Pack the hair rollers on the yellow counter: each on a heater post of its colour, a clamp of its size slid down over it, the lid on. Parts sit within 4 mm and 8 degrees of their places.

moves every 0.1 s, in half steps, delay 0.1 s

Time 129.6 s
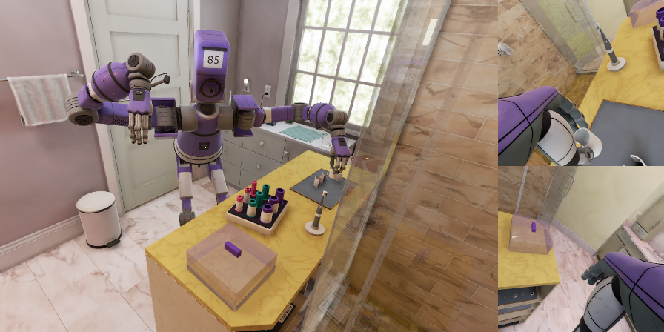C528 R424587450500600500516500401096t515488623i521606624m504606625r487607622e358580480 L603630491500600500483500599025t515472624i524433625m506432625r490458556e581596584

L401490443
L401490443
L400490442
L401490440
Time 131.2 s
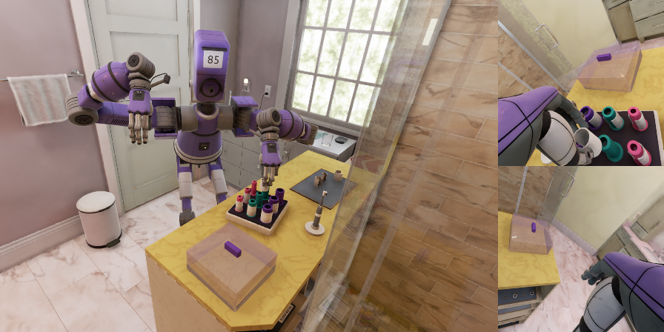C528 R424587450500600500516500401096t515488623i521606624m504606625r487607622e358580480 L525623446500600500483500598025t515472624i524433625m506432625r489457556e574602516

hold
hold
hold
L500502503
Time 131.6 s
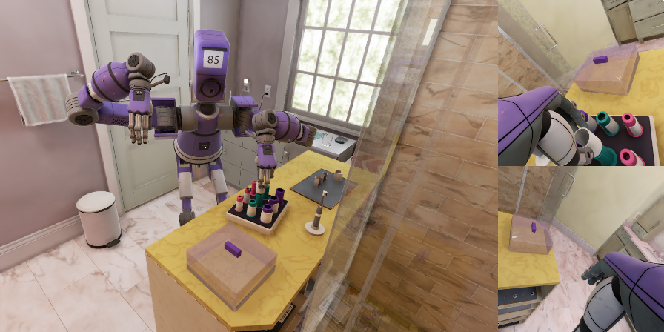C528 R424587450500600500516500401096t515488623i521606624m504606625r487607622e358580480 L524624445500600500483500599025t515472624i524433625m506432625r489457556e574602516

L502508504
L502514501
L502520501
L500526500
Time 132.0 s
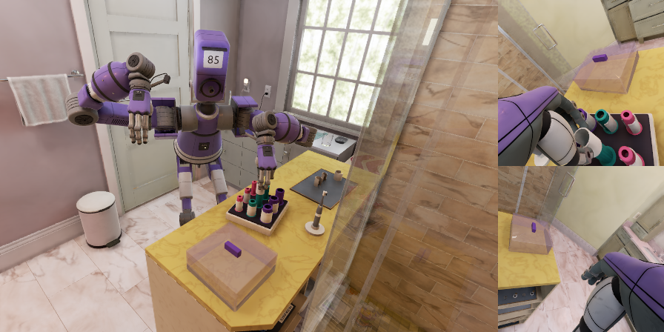C528 R424587450500600500516500401096t515488623i521606624m504606625r487607622e358580480 L524626446500600500483500599025t515472624i524433625m506432625r489457556e574604517

L500532500
L500536500
L500542500
L500544500
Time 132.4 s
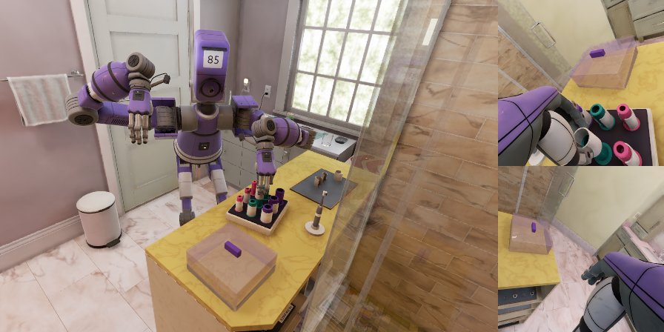C528 R424587450500600500516500401096t515488623i521606624m504606625r487607622e358580480 L524633446500600500483500599025t515472624i524433625m506432625r489457556e575607518

L500544500t501490498i500505499m500505498
L500540500t500497500i500502500m500502500
L502536501t500501500i500499500m500499500
L502524501t500501500i500498500m500498500
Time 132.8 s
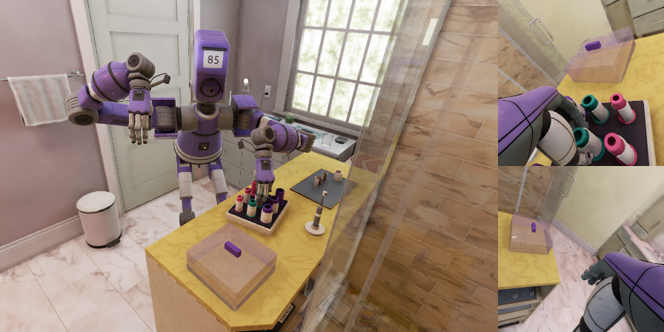C528 R424587450500600500516500401096t515488623i521606624m504606625r487607622e358580480 L524640446500600500483500599026t515473624i524433625m506432625r489457556e575610519

Lt500501500i500498500m500498500
Lt500502500i500498500m500497500
Lt500506500i500495500m500495500r500501502
Lr500501505
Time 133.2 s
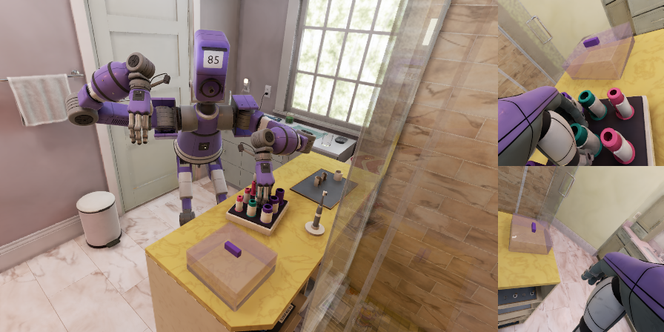C528 R424587450500600500516500401096t515488623i521606624m504606625r487607622e358580480 L524642446500600500483500599033t515476624i524429625m506428625r489457556e575612519

Lr501503506
L500498500t500502500r501502506
L500484500r501501505
L500464500e501476496
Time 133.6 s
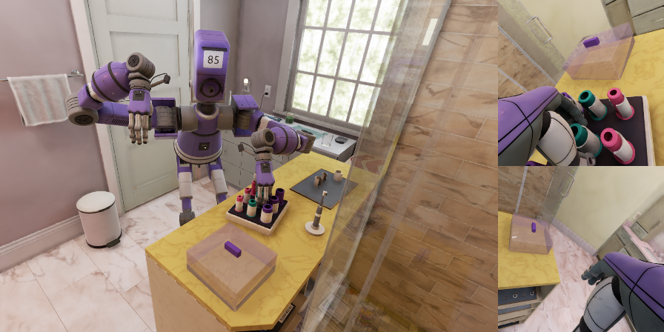C528 R424587450500600500516500401096t515488623i521606624m504606625r487607622e358580480 L524641446500600500483500599040t514480624i524426625m506426625r490460564e575611519

L500438500r500500502
L504416501t501502500i500498500m500498500
L528430519t501504500i500496500m500496500
L560466544
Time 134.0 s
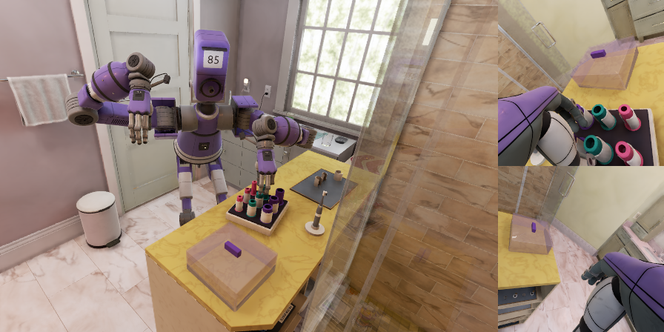C528 R424587450500600500516500401096t515488623i521606624m504606625r487607622e358580480 L526627447500600500483500599044t515482624i524424625m506424625r490460566e576604519

L582494561
L588508563
L588512563
L588512563
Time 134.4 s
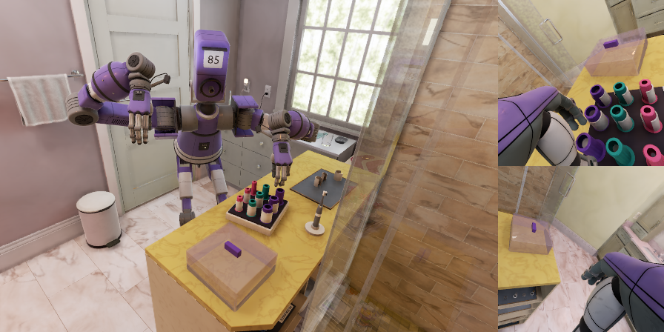C528 R424587450500600500516500401096t515488623i521606624m504606625r487607622e358581480 L544627460500600500483500599048t515484624i524422625m506422625r490460566e584604540

L588512566
L590512565
L588512563
L590512565
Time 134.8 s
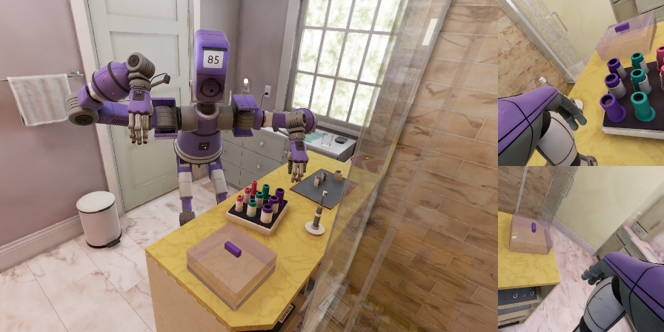C528 R424587450500600500516500401096t515488623i521606624m504606625r487607622e358581480 L562629473500600500483500599048t515484624i524422625m506422625r490460566e585601565

L590512565
L590512565e478476587
L586512562e475484574
L590510565
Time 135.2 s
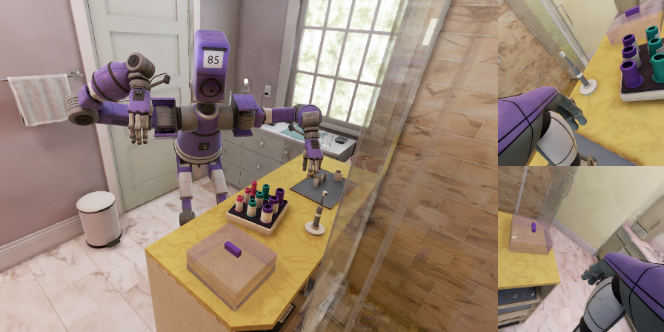C528 R424587450500600500516500401096t515488623i521606624m504606625r487607622e358581480 L581632487499600500483500599048t515484624i524422625m506422625r490460566e581596585

L587512565
L587512565
L588512563
L590512565
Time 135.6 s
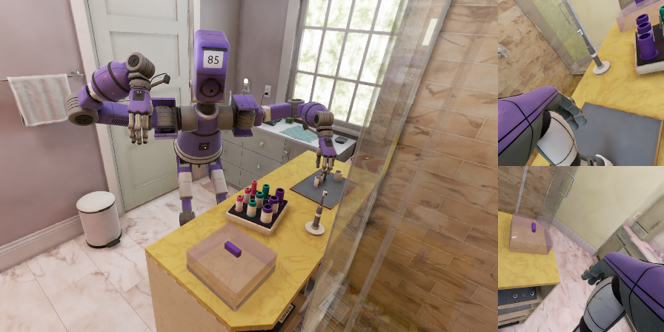C528 R424587450500600500516500401096t515488623i521606624m504606625r487607622e358581480 L599634500499600500483500599048t515484624i524422625m506422625r490460566e576593595

L588514563e490504518
L590514565e493510515
L585516561
L576520556
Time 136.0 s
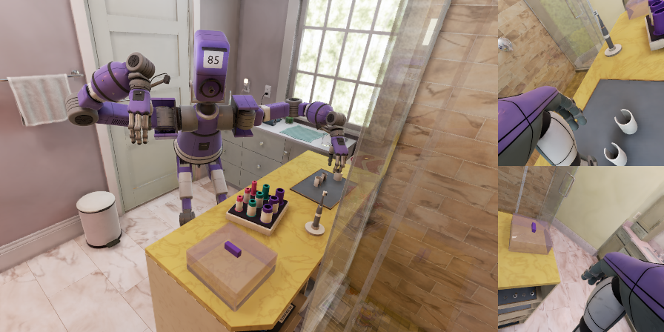C528 R424587450500600500516500401096t515488623i521606624m504606625r487607622e358580480 L618637514499600499483500599048t515484624i524422625m506422625r490460566e574594598

L557524541
L537524527
L516516512
L507506504
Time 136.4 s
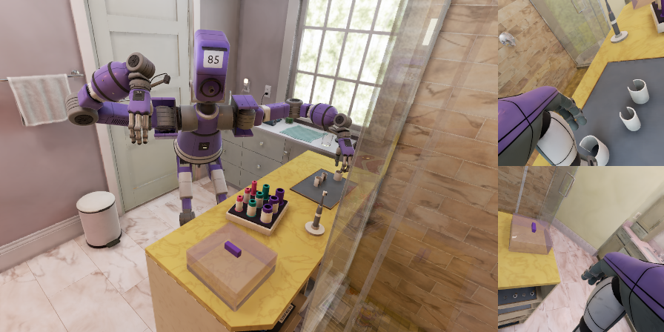C528 R424587450500600500516500401096t515488623i521606624m504606625r487607622e358580480 L626641520499600500483500599048t515484624i524422625m506422625r490460566e574595597

hold
hold
L500514500
L500530500t500496500i500502500m500502500
L499536502t500491500i500508500m500508500
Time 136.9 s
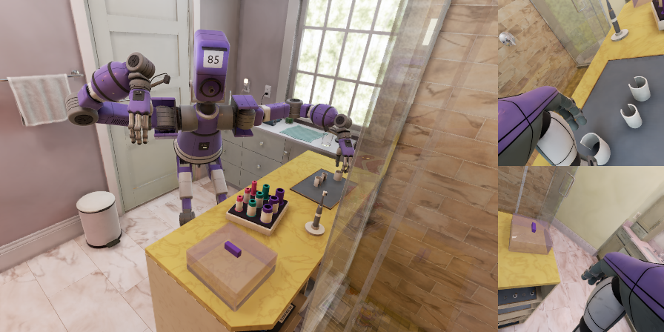C528 R424587450500600500516500401096t515488623i521606624m504606625r487607622e358580480 L627643520500600500483500599048t515484624i524422625m506422625r490460566e575595597

L498532499t500489500i500512500m500511500
L500518500t500498500i499501500m500500501
L500508500t500494499i499501500m500500499r500500499
Lt501487497i499503499m500503499r500500497
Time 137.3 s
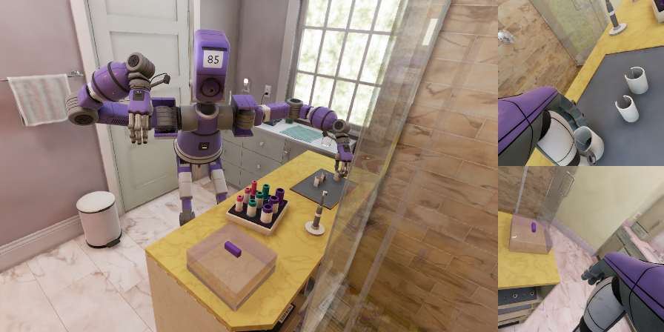C528 R424587450500600500516500401096t515488623i521606624m504606625r487607622e358580480 L626648520500600500483500599035t515478624i524428625m506427625r490460566e575595597

Lt501485497i499506499m500506498
Lt501486497i499508498m500508498r500500497
L500498500i499509498r500500497
L497480497
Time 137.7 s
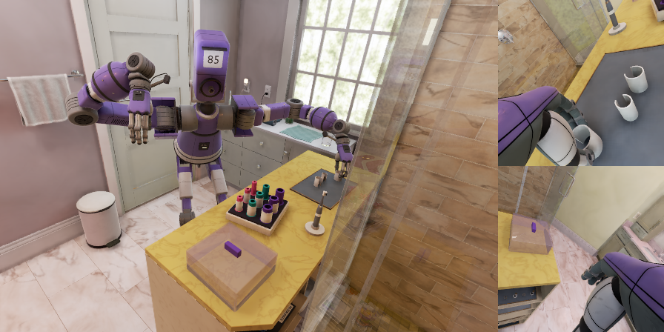C528 R424587450500600500516500401096t515488623i521606624m504606625r487607622e358580480 L626649520500600500483500599032t515475624i523429625m507428625r490460562e575595597

L491460492r500500497
L473438479
L453430462r500499497
L434438445e504498493
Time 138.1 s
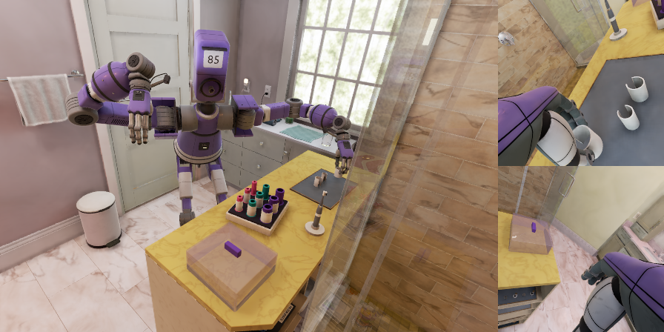C528 R424587450500600500516500401096t515488623i521606624m504606625r487607622e358580480 L623639517500600500483500599032t515475624i523429625m507428625r490460559e574593598

L422458435
L416472429r500499499
L411480428
L411486428
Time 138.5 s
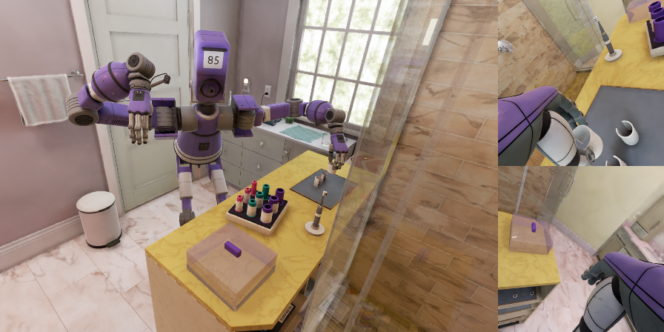C528 R424587450500600500516500401096t515488623i521606624m504606625r487607622e358581480 L609631505500600500483500599032t515475624i523429625m507428625r490459557e575593595

L410488427i500507499r499498499
L408488426
L411486425
L413488427
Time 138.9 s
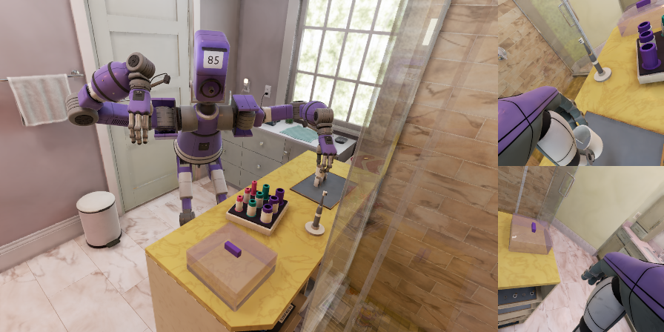C528 R424587450500600500516500401096t515488623i521606624m504606625r487607622e358581480 L587628488500600500483500599032t515475624i524429625m507428625r489456555e581596583

L411488428
L410488427
L411486425e515522394
L413486427
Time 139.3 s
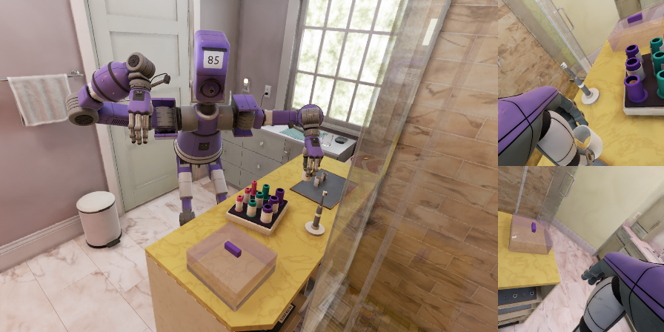C528 R424587450500600500516500401096t515488623i521606624m504606625r487607622e358581480 L569626473500600500483500599032t515475624i524429625m507428625r489456555e586601563

L411486428
L416494432500502500500
L423496436
L438502449
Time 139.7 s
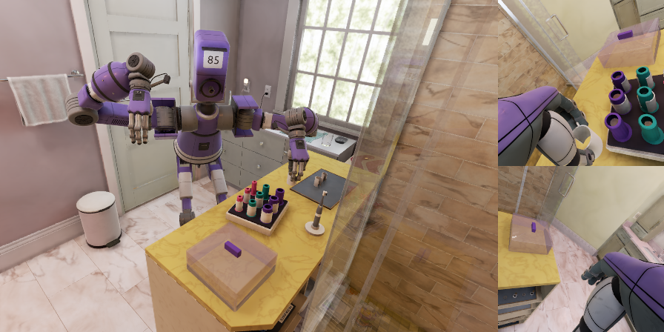C528 R424587450500600500516500401096t515488623i521606624m504606625r487607622e358581480 L551623458500600500483500599032t515475624i524429625m507428625r489456555e583604539

L461506469
L481506486
hold
L500502500
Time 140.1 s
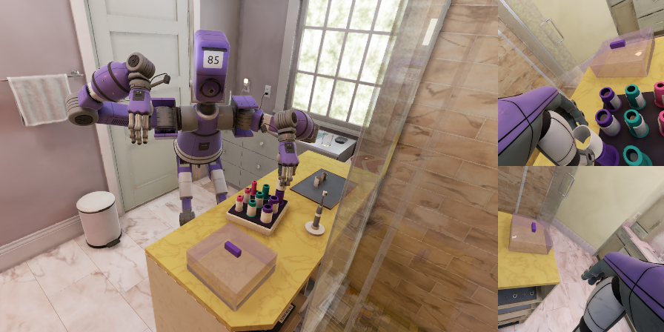C528 R424587450500600500516500401096t515488623i521606624m504606625r487607622e358581480 L544624452500600500483500599032t515475624i524429625m507428625r489456555e582605532

hold
hold
hold
L500504503
L499508504e503496508
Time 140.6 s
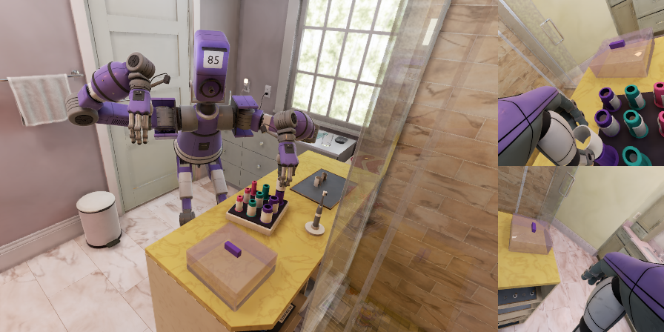C528 R424587450500600500516500401096t515488623i521606624m504606625r487607622e358581480 L544625452500600500484500599032t515475624i524429625m507428625r489456555e582605533

L499514504
L500518503
L500528500
L500532500
